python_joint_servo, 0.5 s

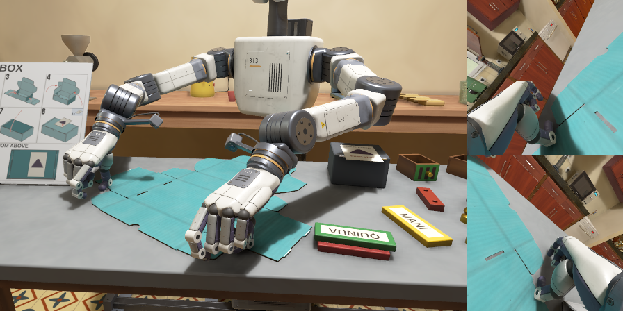R joints 74 21 -74 63 46 -52 29, 772 -105 2, 18 -5 -98, 94 29 16, 29, tips 16 16 107, 16 77 107, 6 44 75, -10 40 66, -21 39 59. L joints 77 29 -78 50 64 -35 11, 824 243 7, 28 3 -96, -93 27 -26, 29, tips 16 -16 107, 16 -77 107, 6 -43 75, -10 -40 67, -22 -39 60. Torso joints 577. Base. Camera 1151 444 287, -83 -46 -31, -49 87 1
right.servo_j([1.296, 0.365, -1.299, 1.093, 0.808, -0.909, 0.512])
right.gripper.move(0.029)
right.move_thumb(0.016, 0.016, 0.107)
right.move_index(0.016, 0.077, 0.107)
right.move_middle(0.006, 0.044, 0.075)
right.move_ring(-0.010, 0.040, 0.066)
right.move_little(-0.021, 0.039, 0.059)
left.servo_j([1.341, 0.502, -1.367, 0.870, 1.110, -0.619, 0.184])
left.gripper.move(0.029)
left.move_thumb(0.016, -0.016, 0.107)
left.move_index(0.016, -0.077, 0.107)
left.move_middle(0.006, -0.043, 0.075)
left.move_ring(-0.010, -0.040, 0.067)
left.move_little(-0.022, -0.039, 0.060)
torso.move(0.577)
base.move(0.000, 0.000, 0.000)

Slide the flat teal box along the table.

right.servo_j([1.291, 0.355, -1.301, 1.103, 0.790, -0.919, 0.535])
right.gripper.move(0.030)
right.move_index(0.016, 0.078, 0.107)
right.move_ring(-0.010, 0.040, 0.067)
left.servo_j([1.336, 0.513, -1.370, 0.901, 1.097, -0.623, 0.202])
left.move_index(0.016, -0.078, 0.107)
left.move_ring(-0.010, -0.041, 0.066)
left.move_little(-0.021, -0.039, 0.059)
